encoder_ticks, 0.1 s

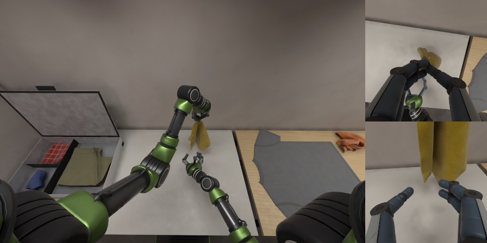R joints -24 -23 103 56 -22 45, 476 -64 179, 88 0 -47, 1 -100 3, 50, tips 0 -34 145, 12 33 146, -12 33 147. L joints -27 33 92 29 -93 125, 610 -95 396, 21 0 -98, 3 -100 0, 0, tips 0 8 145, 12 -4 147, -12 -5 146. Torso joints 804. Base. Head 0 52. Camera 109 -1 1003, 62 0 -79, 0 -100 0
1776,1783,3215,2690,1795,2562,50,0,-34,145,12,33,146,-12,33,147,1739,2419,3097,2378,991,3465,0,0,8,145,12,-4,147,-12,-5,146,804,0,0,2048,2049,2639

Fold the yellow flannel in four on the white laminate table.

1776,1783,3216,2690,1795,2562,50,0,-34,145,12,33,146,-12,33,147,1739,2419,3098,2378,991,3465,0,0,-8,137,12,8,141,-12,5,141,804,0,0,2048,2050,2639
